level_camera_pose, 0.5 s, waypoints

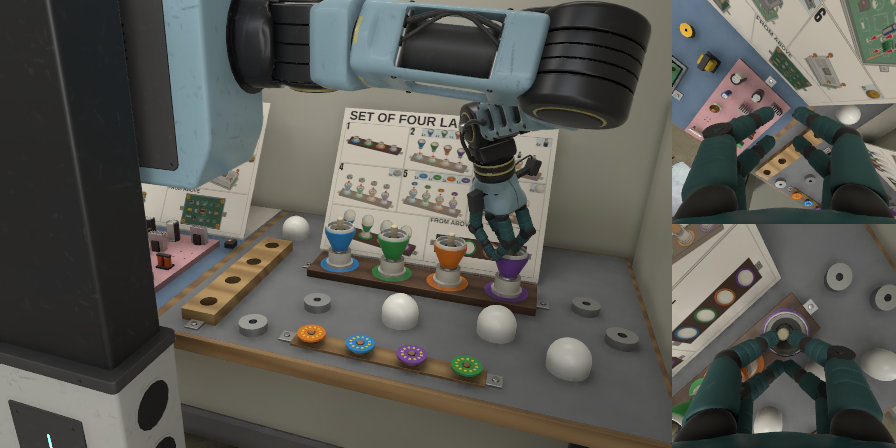R 275 367 812, 24 96 14, 51 0 -86, 6, tips 19 -12 131, 19 11 131, -19 6 130, -19 -6 130. L -275 267 1068, 0 100 1, 90 0 43, 19, tips 19 18 131, 19 -18 131, -19 -18 131, -19 18 131. Base. Camera 469, 0 38 93, 100 -1 0
R569592453524596514551500414006t500500500i500500500m500500500r500500500 L431567517500600501590500543019t500500500i500500500m500500500r500500500 B500500500

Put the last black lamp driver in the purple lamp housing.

R569592453524596514551500414019t500492500i500508500m500508500r500492500 Lm500500499
